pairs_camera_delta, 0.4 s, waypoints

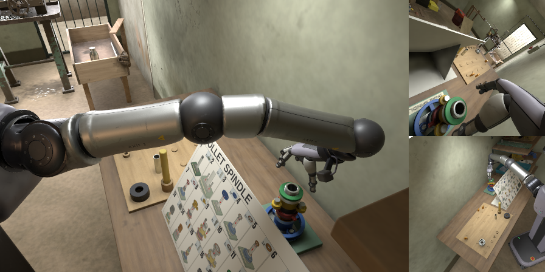R 219 94 698, -2 78 63, -58 -52 63, 81, tips 13 -11 103, 20 89 105, 5 87 105, -8 34 55. Base. Camera 730, -1 -78 -62

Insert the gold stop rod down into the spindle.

position x=-10 y=-13 z=-2 rotation rx=+0.0 ry=-0.2 rz=-0.1 grip=-8 thumb thumb_x=+0 thumb_y=+13 thumb_z=+2 index index_x=+0 index_y=-8 index_z=+1 middle middle_x=+0 middle_y=-5 middle_z=+0 ring ring_x=+0 ring_y=+0 ring_z=+0 | base forward=+0 left=+0 turn_left=+0.0
